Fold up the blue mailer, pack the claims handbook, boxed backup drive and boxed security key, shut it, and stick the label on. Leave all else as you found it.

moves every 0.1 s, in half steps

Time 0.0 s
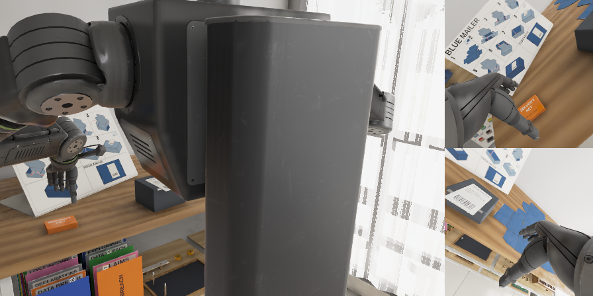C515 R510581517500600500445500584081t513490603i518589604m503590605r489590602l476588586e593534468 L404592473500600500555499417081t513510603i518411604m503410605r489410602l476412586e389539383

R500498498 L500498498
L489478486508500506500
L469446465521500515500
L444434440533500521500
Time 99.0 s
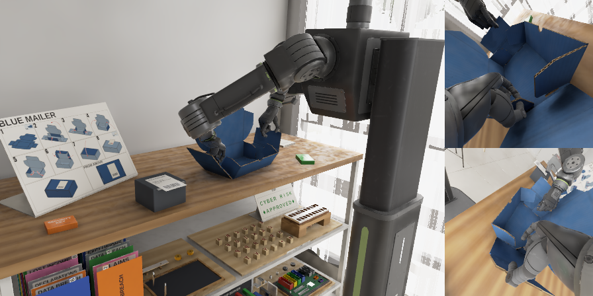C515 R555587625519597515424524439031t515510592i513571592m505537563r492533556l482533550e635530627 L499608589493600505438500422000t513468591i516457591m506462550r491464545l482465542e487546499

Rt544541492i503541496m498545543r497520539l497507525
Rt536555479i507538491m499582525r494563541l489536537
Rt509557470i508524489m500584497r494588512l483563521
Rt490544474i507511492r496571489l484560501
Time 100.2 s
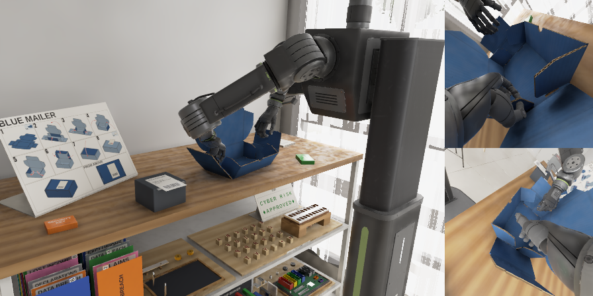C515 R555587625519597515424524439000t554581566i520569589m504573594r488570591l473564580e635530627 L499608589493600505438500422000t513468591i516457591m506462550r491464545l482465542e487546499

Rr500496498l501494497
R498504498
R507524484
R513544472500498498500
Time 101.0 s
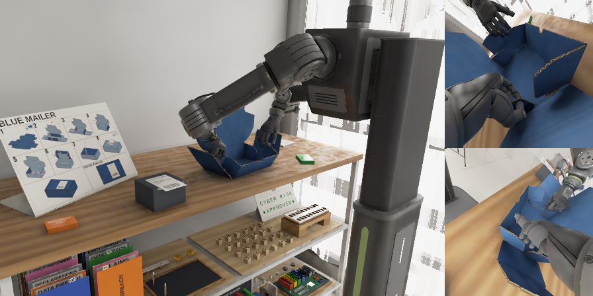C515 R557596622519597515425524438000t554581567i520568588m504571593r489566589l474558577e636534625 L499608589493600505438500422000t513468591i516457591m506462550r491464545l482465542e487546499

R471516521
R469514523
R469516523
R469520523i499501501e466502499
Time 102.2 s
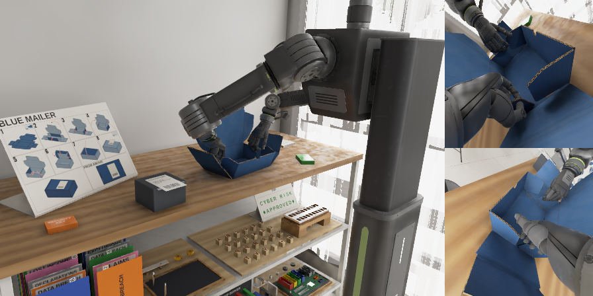C515 R548603629517597515425523438000t554581567i520568588m504571593r489563586l474558577e625537624 L499608589493600505438500422000t513468591i516457591m506462550r491464546l482465542e487546499

R500512502r500504503
Rr500504504
Rr500505504
R500508502
R498492502r499505504
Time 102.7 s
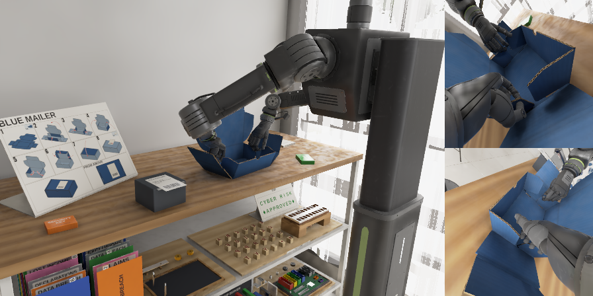C515 R548603629517597515425523438000t554581567i520568588m504571593r489564587l474558577e626537624 L499608589493600505438500422000t513468591i516457591m506462550r491464546l482465542e487546499

R496474502r499505504
R504458500r499505503
R518450495
R537464485r500499499
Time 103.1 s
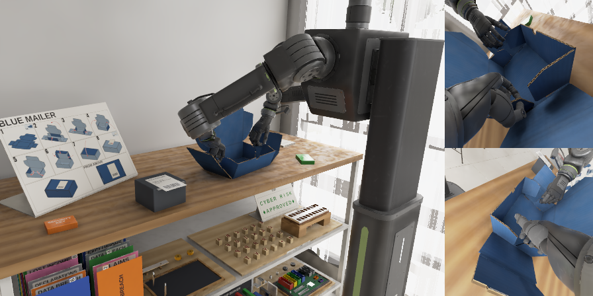C515 R550596628518597516425524438000t554581567i520568588m504571593r488569591l474558577e628535625 L499608589493600505438500422000t513468591i516457591m506462550r491464545l482465542e487546499

R545484480r500497498
R535508483
R514522493
R492526504
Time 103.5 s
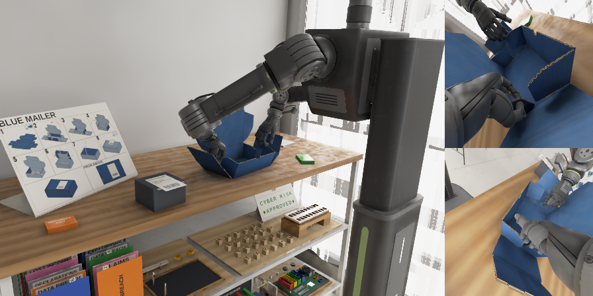C515 R555597626518597515425524438000t554581567i520568588m503570592r488566589l474558577e634534626 L499608589493600505438500422000t513468591i516457591m506462550r491464545l482465542e487546499

R476524511m501500501
R469522517
R469522517
R475524515
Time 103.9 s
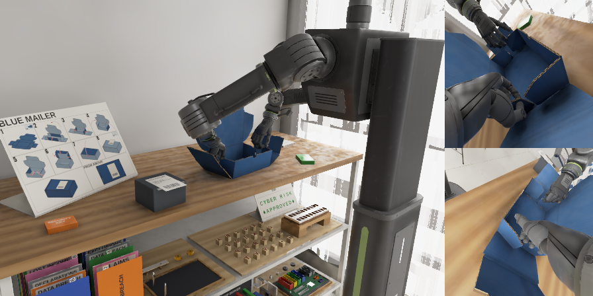C515 R551601629519597515425524438000t554581567i520566587m504571593r488566589l474558577e629536625 L499608589493600505438500422000t513468591i516457591m506462550r491464545l482465542e487546499

R482524509
R488520506
R492518502
Rr500501500
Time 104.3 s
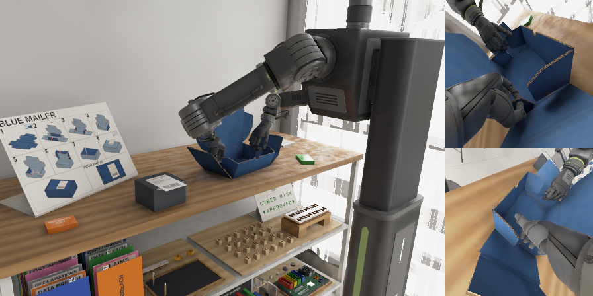C515 R549603630518597515425523438000t554581567i520568588m504571593r489564588l474558577e626537624 L499608589493600505438500422000t513468591i516457591m505462550r491464545l482465542e487546499

hold
R498512502
Rr499503502
hold
R498508502r499504503
R496492504
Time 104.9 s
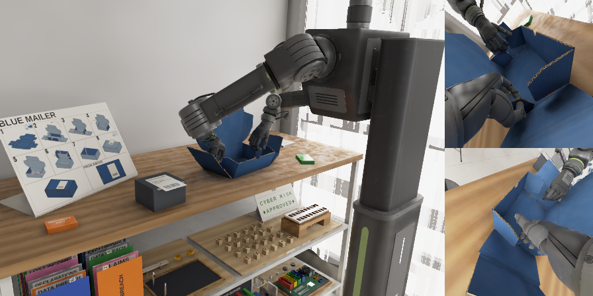C515 R549603630516597515425522438000t554581567i520568588m504571593r489563587l474558577e627538624 L499608589493600505438500422000t513468591i516457591m505462550r491464545l482465542e487546499

R496474504r499505503
R502460504506510502500e522474513
R514454501512518512500r499501500
R530462495515528523500r500498499
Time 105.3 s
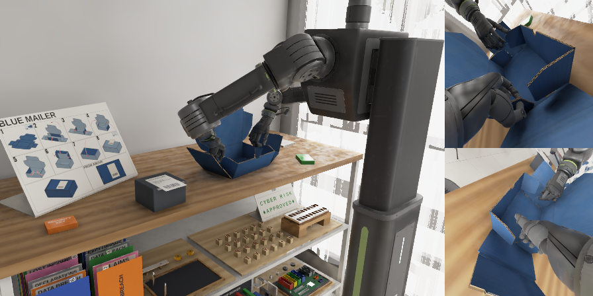C515 R550598631516597518422523442000t554581567i520568588m504571593r488568590l474558577e630534625 L499608589494600505438500421000t513468591i516457591m505462550r491464545l482465542e487545499

R543478488517532527500
R549494480519532529500 L498522494496500496500
R547506476517532527500
R535516479513524521500
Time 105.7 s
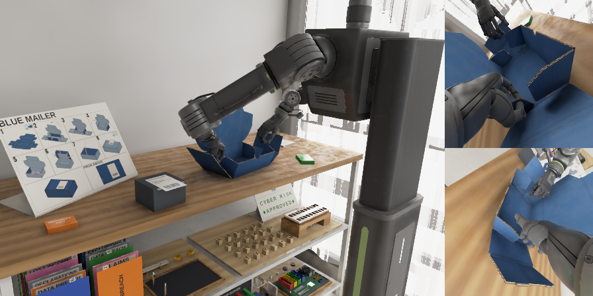C515 R557595628504596527409515461000t554581567i520568588m504571593r489566589l474558577e647533624 L499608589494600505438500422000t513468591i516457591m505462550r491464545l482465542e487545499

R521522487507516514500
R502522496504504504500
R490518504500492496500
R480510505498482490500
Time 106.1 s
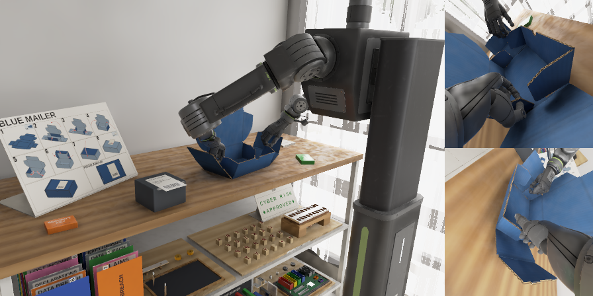C515 R559599627501595530407511466000t554581567i520567588m504571593r489566589l474558577e651535623 L499608589494600505438500422000t513468591i516457591m505462550r491464545l482465542e487545499

R474506505499474486500
R472504503499470484500
R472504503497468484500
R472506505495470482500
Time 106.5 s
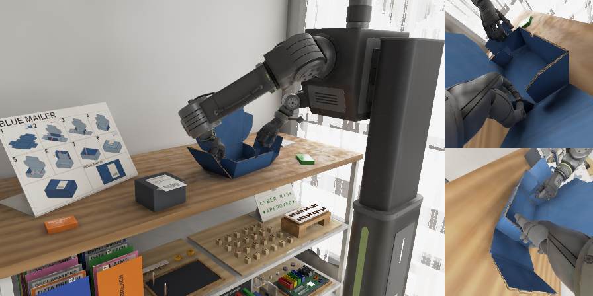C515 R555599628503596529414517452000t554581567i519567587m504571593r489566589l474558577e643534625 L499608589493600505438500422000t513468591i516457591m505462550r491464545l482465542e487545499

R472510505491472480500
R472512507487476477500
R474514507485480477500i501501502
R478516509485486479500 L498522494
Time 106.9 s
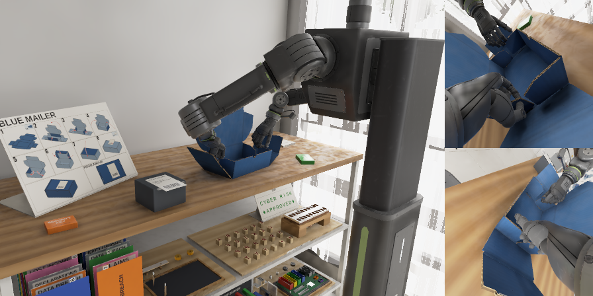C515 R551600630510597522425522438000t554581567i519567587m504571593r489566589l474558577e632535625 L499608589493600505438500422000t513468591i516457591m505462550r491464545l482465542e487545499

R484518507487492481500
R490518506490496488500
R494520502i501502501
R498520502500498496500
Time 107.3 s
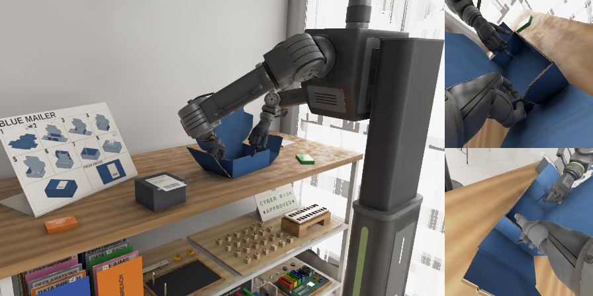C515 R548602631517597516428523434000t554581567i519567588m504571593r489566589l474558577e625536625 L499608589494600505438500422000t513468591i516457591m505462550r491464545l482465542e487545499

R498520498
R500520498
Ri502503502
hold
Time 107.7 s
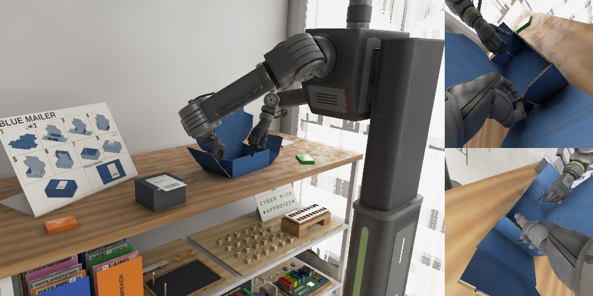C515 R548603631516598515428522434000t554581567i519566587m504571593r489565588l474558577e624536624 L499608589494600505438500422000t513468591i516457591m505462550r491464545l482465542e487545499

Ri502504503
hold
Rr500502501 Lt503486491i502511492m500500502r500500501
Ri502505503 Lt501495498i501504498m500500501
Ri502505504r499503501 L498518494t500501500i500499500
L498516494t500502500
Ri502506504 L498514494t500500499i500499500
Rr499503501 L498512494t500500499
L498510494t500502500i499496500m500500502l500500501
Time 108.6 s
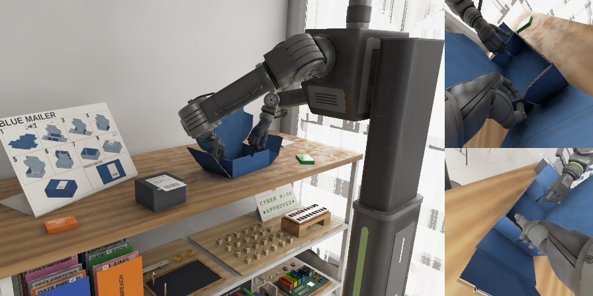C515 R548603631516598515428521434000t554581567i520566588m504571593r489565589l474558577e624536624 L499608589494600504438500422000t513470591i516456591m506461550r491464545l482465542e487545499

Ri502506504 L498508496t501508501i498490500m500503504r500502503l500500502
L498504496t501503500i499496500m500501505r500502506l500501503
Ri501507504 L500486492t501506499i499493500m500501508l501503503
Rr498503501 L504466490t501502499m499500512r500501509l500501503
